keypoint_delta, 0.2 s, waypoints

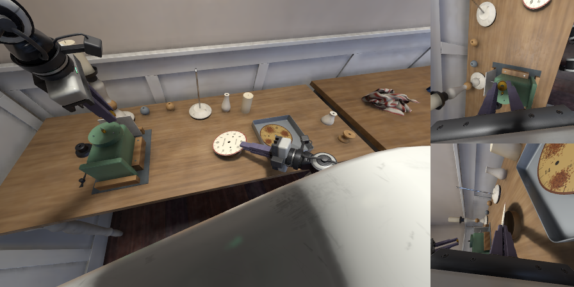R 115 471 331, -79 34 51, 28 94 -19, 1. L -317 293 322, -10 95 29, 47 30 -83, 25. Base. Head -22 54. Camera 534, 0 81 59, 100 0 0

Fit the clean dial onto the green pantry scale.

R490468501501508497499500499 L499501499489492520513507479 B500500500
